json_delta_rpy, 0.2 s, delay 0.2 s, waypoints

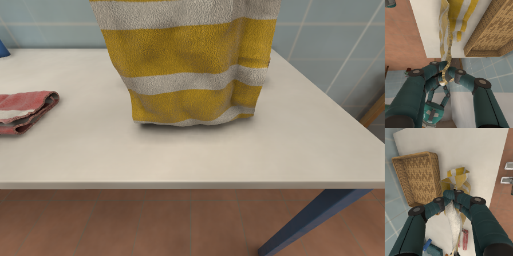R 460 -101 301, 41 -1 -91, -91 0 -41, 0, tips 0 -4 142, 12 -2 141, -12 9 146. L 453 113 301, 18 -67 -72, 98 13 13, 0, tips 0 6 142, 12 -6 145, -12 -8 145. Base. Head 0 42. Camera 192 0 247, 74 0 -67, 0 -100 0

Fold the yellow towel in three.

{"right": {"position": {"x": -16.5, "y": -0.2, "z": -16.4}, "rotation": {"roll": 0.0, "pitch": -2.2, "yaw": 0.0}, "thumb": {"thumb_x": 0.0, "thumb_y": 17.4, "thumb_z": -10.8}, "index": {"index_x": 0.0, "index_y": -6.8, "index_z": -3.5}, "middle": {"middle_x": 0.0, "middle_y": -20.0, "middle_z": -9.1}}, "left": {"position": {"x": -15.8, "y": -0.3, "z": -16.6}, "rotation": {"roll": 0.1, "pitch": -0.6, "yaw": 0.6}, "thumb": {"thumb_x": 0.0, "thumb_y": -17.9, "thumb_z": -10.3}, "index": {"index_x": 0.0, "index_y": 14.7, "index_z": -6.9}, "middle": {"middle_x": 0.0, "middle_y": 16.9, "middle_z": -8.1}}, "base": {"forward": -0.3, "left": 0.6, "turn_left": 0.0}, "head": {"pan": 0.0, "tilt": -0.6}}
